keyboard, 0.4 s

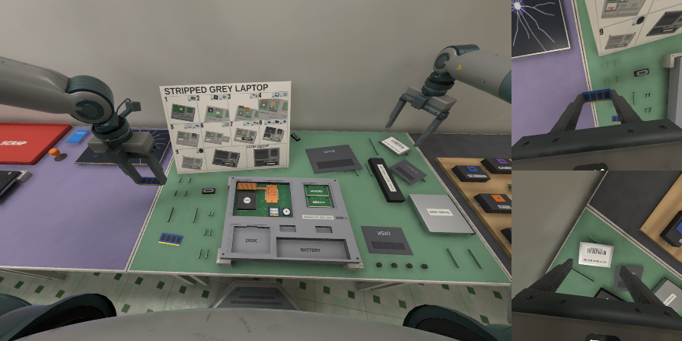R 571 475 559, 4 100 -3, 41 -5 -91, 114. L -317 454 326, 0 100 -1, 100 0 -4, 66. Base. Camera 558, 0 78 62, 100 0 0

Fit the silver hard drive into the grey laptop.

R> d5 f6 w3 L> x12
